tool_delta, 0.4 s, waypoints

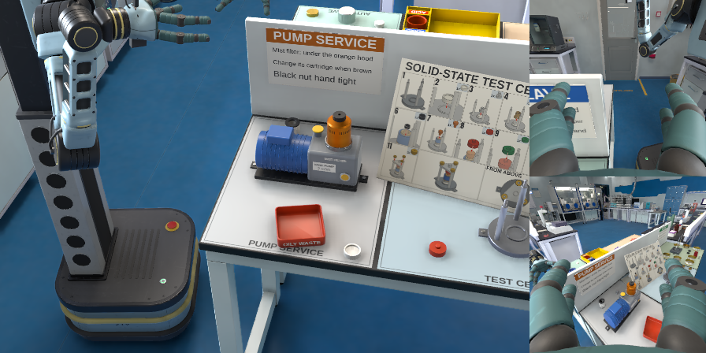R -183 729 1299, 87 17 47, 47 2 -88, 112, tips 19 -66 131, 19 66 131, -19 66 131, -19 -66 131. L -102 955 1746, -24 11 -96, -97 1 24, 112, tips 19 66 131, 19 -66 131, -19 -66 131, -19 66 131. Base. Camera 2050, -3 67 74, 100 5 0

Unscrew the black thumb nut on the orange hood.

R498505509500499500500 L496492498500500499500 B568501500
